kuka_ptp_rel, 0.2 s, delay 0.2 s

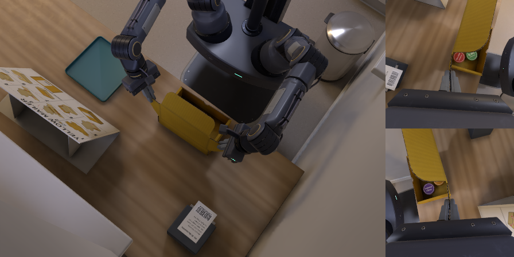R joints -16 32 -6 56 7 85 -65, 567 -106 173, 11 42 -90, 97 -26 0, 2. L joints -7 36 -5 46 8 94 -78, 582 176 173, 7 -44 -90, -99 -15 0, 2. Torso joints 288. Base. Camera 1006 247 1513, -30 -13 -95, -53 85 5

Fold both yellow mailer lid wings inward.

R: PTP_REL {A1 -2.33, A2 -4.66, A3 -1.54, A4 7.68, A5 -1.01, A6 -6.66, A7 8.52}
R: GRIP(0.5)
L: PTP_REL {A1 -2.15, A2 -6.00, A3 -1.66, A4 10.07, A5 -0.73, A6 -8.32, A7 6.83}
L: GRIP(0.0)
